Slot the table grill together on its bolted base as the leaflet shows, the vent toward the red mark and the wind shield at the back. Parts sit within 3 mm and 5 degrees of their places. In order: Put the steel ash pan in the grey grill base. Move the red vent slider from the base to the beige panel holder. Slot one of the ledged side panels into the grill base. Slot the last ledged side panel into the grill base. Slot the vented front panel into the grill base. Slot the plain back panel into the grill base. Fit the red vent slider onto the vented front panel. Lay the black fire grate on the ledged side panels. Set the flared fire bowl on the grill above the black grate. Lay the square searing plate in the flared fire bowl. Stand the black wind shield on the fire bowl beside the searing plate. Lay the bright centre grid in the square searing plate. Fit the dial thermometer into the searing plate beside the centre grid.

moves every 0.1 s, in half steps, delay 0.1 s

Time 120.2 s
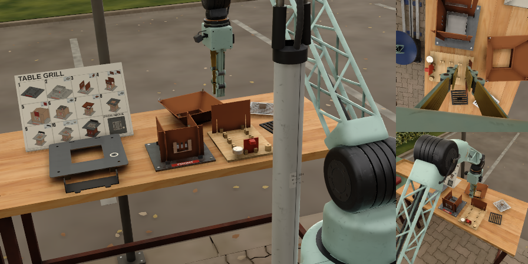C525 R513660699499600499473501596026e545523598

R556532567
R534536542
R514534516
R503526501
R500518500
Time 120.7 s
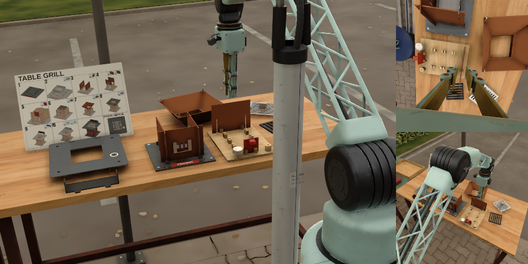C525 R523668711500600499473501596026e551533608

hold
R499504498
hold
hold
hold
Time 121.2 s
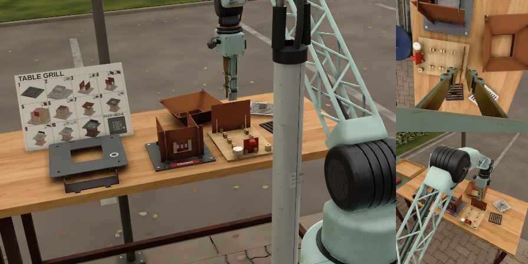C525 R523670710500600500473500596026e550533608

R498516501
R498532501
R500542500
R502538499
R502534499
R500532500
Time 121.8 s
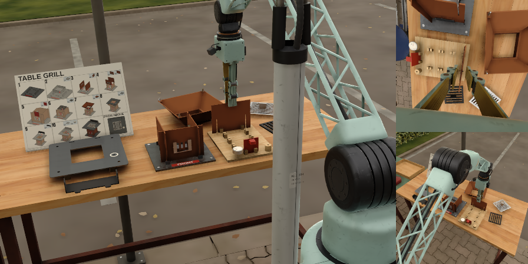C525 R523676710500600500473500596026e550536610

R499518498
hold
hold
R501500502501500502474
hold
